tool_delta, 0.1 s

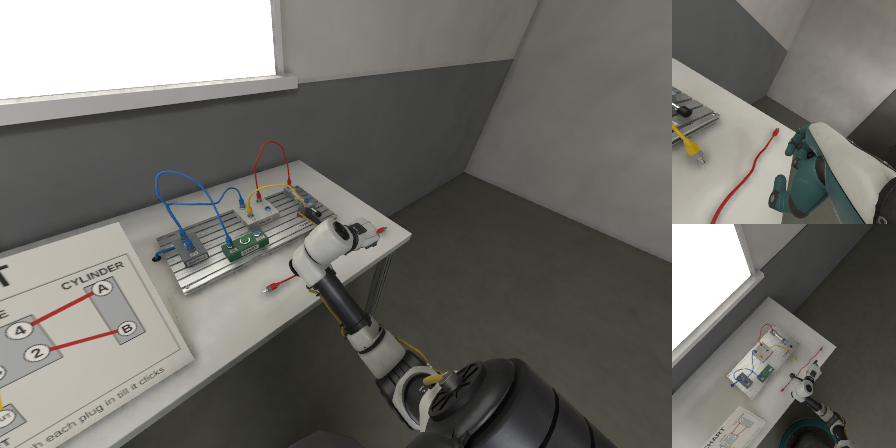R 90 500 510, 10 93 34, 68 -32 66, 17, tips 17 25 107, 17 70 107, 6 43 74, -10 40 66, -21 39 60. Base. Head -41 36. Camera 565, 4 65 76, 100 -7 0

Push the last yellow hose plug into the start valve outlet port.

R549499502503489510499t500500500m500500500r500500500l500500500 E500500
